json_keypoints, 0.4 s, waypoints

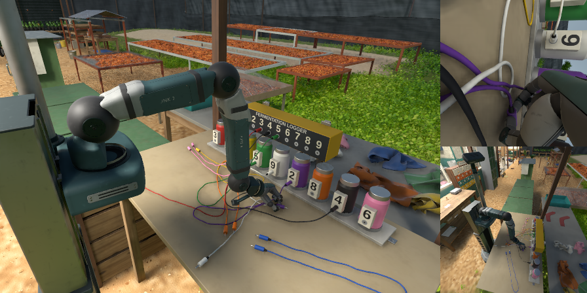R 629 -105 863, 42 -59 -69, 82 57 1, 0, tips 18 34 107, 19 58 109, 6 40 64. Base. Camera 5 -672 1540, 46 76 -46, 85 -52 0
{"arm": {"points": [578.4, -34.7, 946.4, 620.3, -110.8, 863.0, 637.0, -99.1, 863.2], "thumb": [18.0, 33.7, 106.7], "index": [18.6, 57.6, 109.0], "middle": [5.7, 40.3, 64.0]}, "base": [0.0, 0.0, 0.000]}

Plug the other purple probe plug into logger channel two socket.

{"arm": {"points": [579.1, -36.0, 956.8, 621.1, -112.0, 873.4, 637.5, -100.5, 873.6], "thumb": [20.2, 56.7, 92.2], "index": [23.2, 34.9, 92.5], "middle": [5.7, 40.2, 64.0]}}
